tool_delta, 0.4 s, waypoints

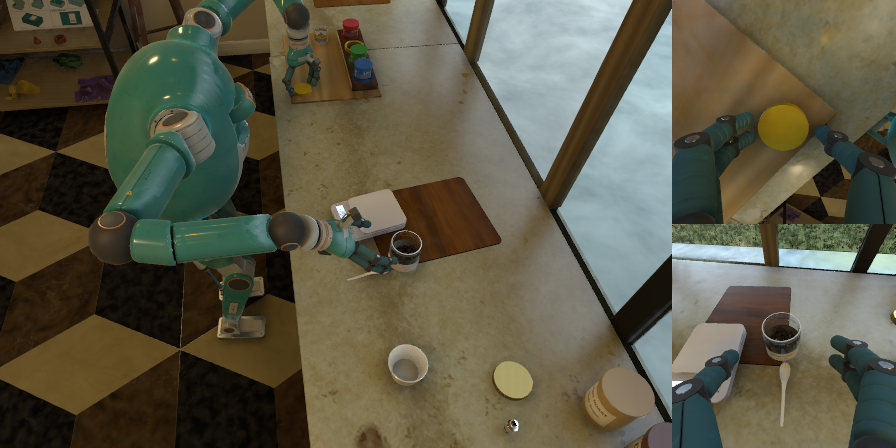R 99 858 638, 77 56 30, 38 -2 -93, 101, tips 0 -60 146, 12 59 147, -12 59 147. L -96 952 1332, 2 100 1, -73 3 -68, 67, tips 0 43 146, 12 -41 147, -12 -40 147. Base. Camera 983, 1 78 63, 100 -1 0

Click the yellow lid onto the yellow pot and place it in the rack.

R500500500500500500501t500499500i500500500m500500500 L500500507499501500471t500487500i500512500m500512500 B500500500
